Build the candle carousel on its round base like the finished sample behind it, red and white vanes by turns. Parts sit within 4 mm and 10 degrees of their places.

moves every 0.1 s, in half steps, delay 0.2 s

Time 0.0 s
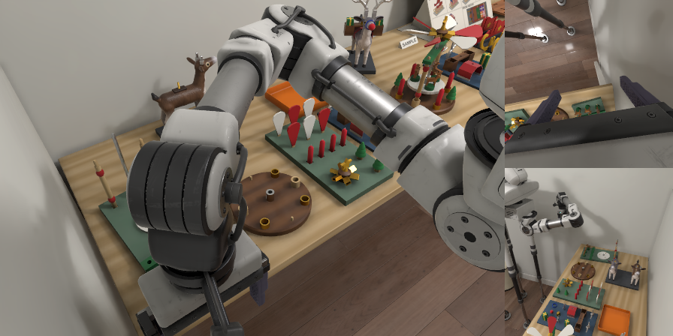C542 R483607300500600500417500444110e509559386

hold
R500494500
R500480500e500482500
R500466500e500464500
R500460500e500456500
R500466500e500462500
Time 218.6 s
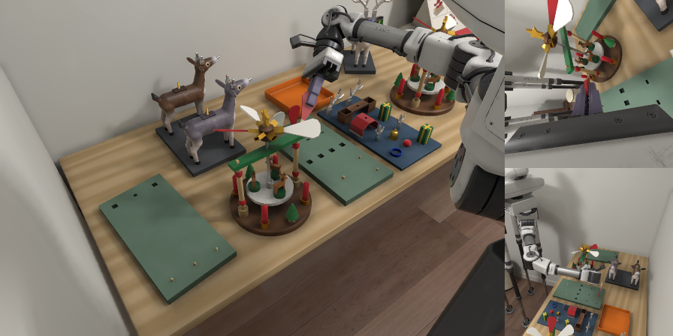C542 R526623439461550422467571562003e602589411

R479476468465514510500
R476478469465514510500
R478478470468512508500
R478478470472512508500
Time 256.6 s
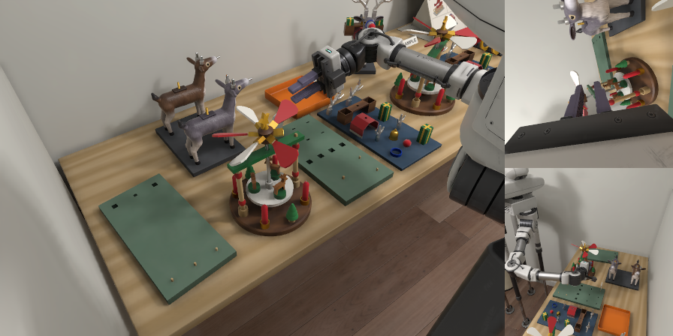C542 R517617441415533459531594512020e625598396

R495516522488524473500
R495516522488524473500
R495516522488524473500
R495516522488524471500
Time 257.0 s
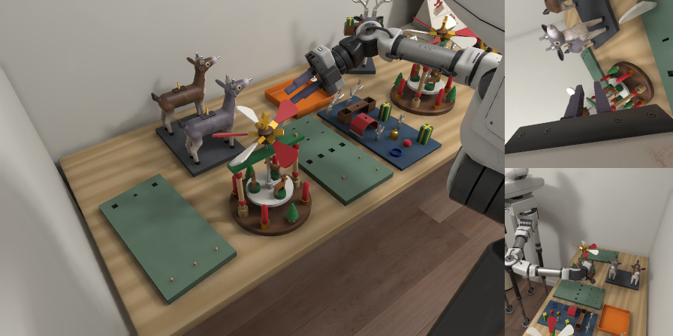C542 R516621446418548470551586497020e626588397

R496516520488524471500
R496518520490524472500
R496518520490524473500
R496516518488524473500
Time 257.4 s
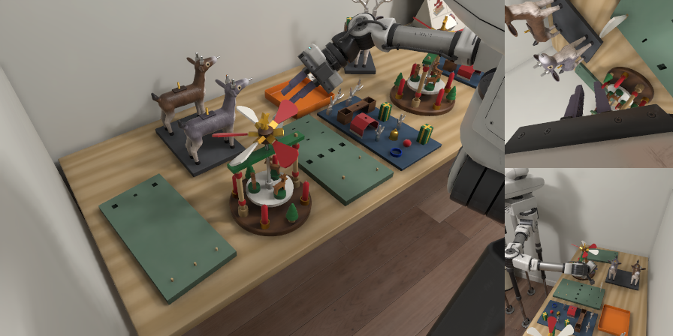C542 R515625451425563480566572479020e623575400

R496516518488524471500
R496518518488524471500
R496518518488526473500
R497516516488526473500
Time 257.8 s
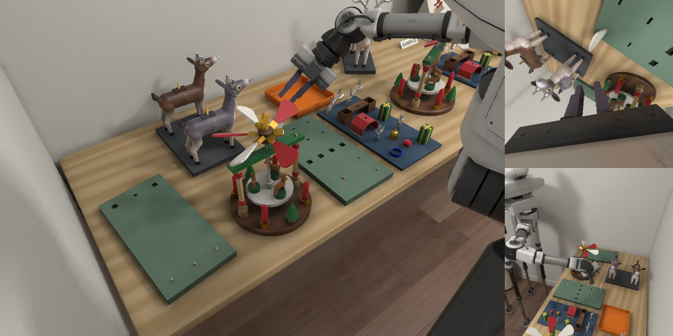C542 R514629455437576487574554461020e616563404

R497516516488524471500
R497516516488522471500
R495516515488524473500
R496516513488524473500
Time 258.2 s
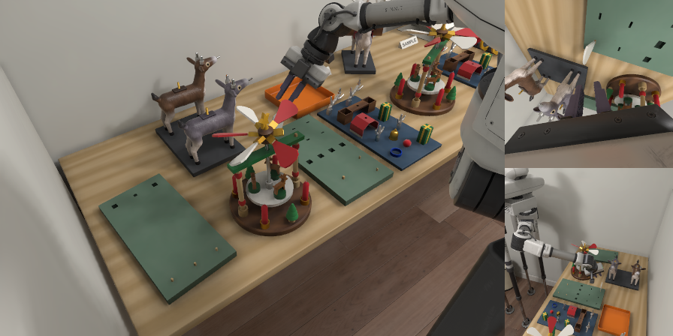C542 R513632458452587490574534442020e605553408

R496516513488524471500
R498516514488524471500
R496518513488524473500e444508517
R496518513489522475500e450520517
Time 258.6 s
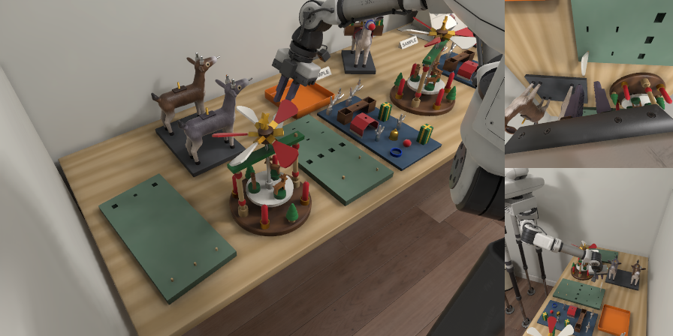C542 R512636461470595489567513427020e591548411

R493518515492516480500e455522515
R494514513496510488500e463512511
R496510507e482506505
R497504501501500498500e493502502
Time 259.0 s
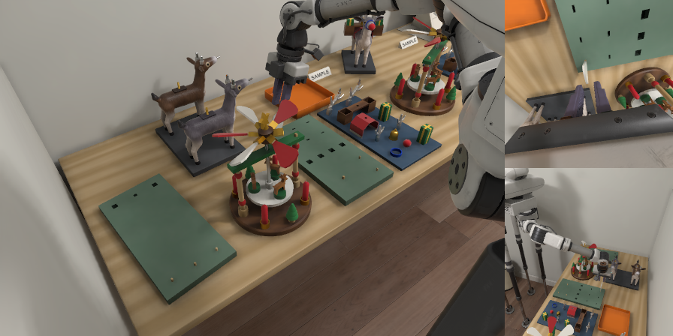C542 R511640465484598485557497418020e581552414

R500500500
hold
hold
hold
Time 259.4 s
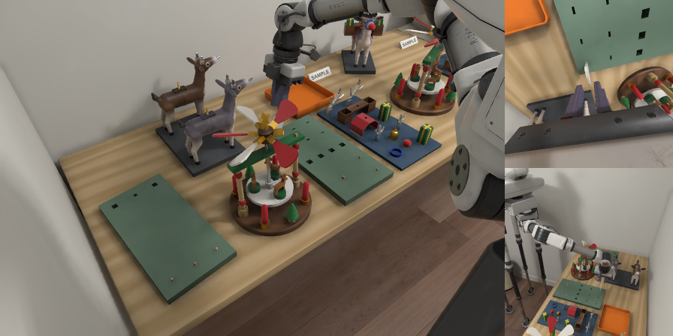C542 R511640465485598485556496417020e581552414

hold
R502508501
R502518501
R504532501
R502542501
R503544499
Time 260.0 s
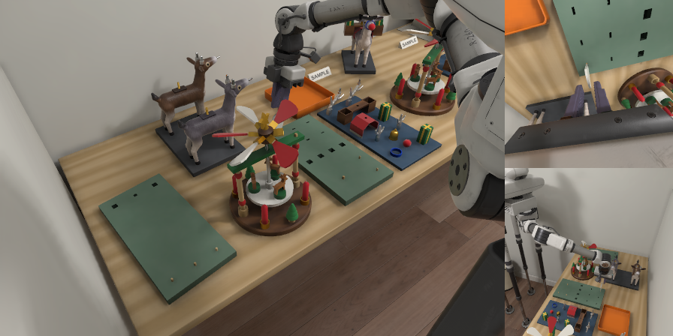C542 R511644465485598485556496417020e581554415

R501540498
R500530500
R500520500
R500510500
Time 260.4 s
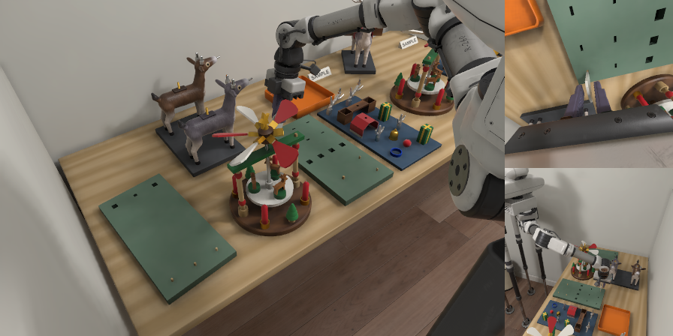C542 R511653465485598485556496418020e580559416

hold
hold
R500500500499500502480
hold
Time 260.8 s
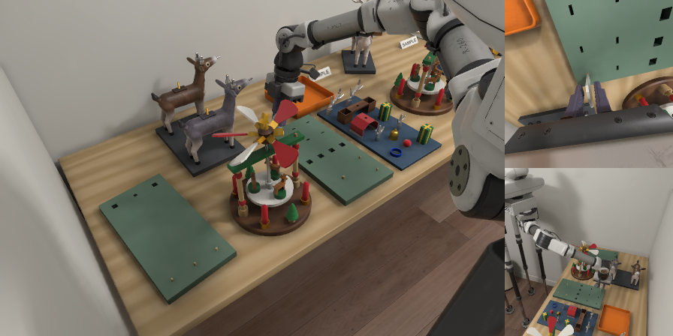C542 R511654465485598485556496418020e580560416

hold
hold
hold
R500500500
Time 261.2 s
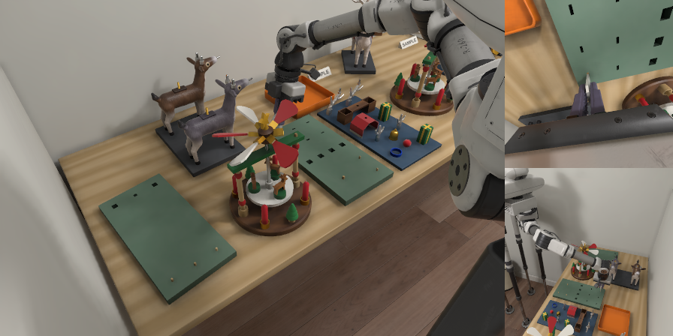C542 R511654465485598485556496418004e580560416

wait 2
R500488500
R500474500
R500462494502498501500
R502458486505496504500
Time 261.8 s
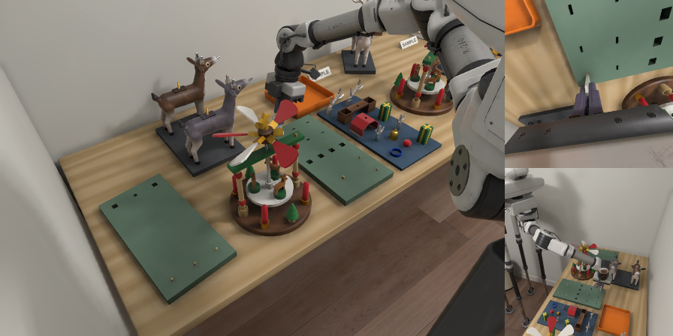C542 R511652465485598485556496417003e581558416

R507458477510490509500
R512462470514484515500
R515466467520478517500e576474472
R516470465521476520500e583490471
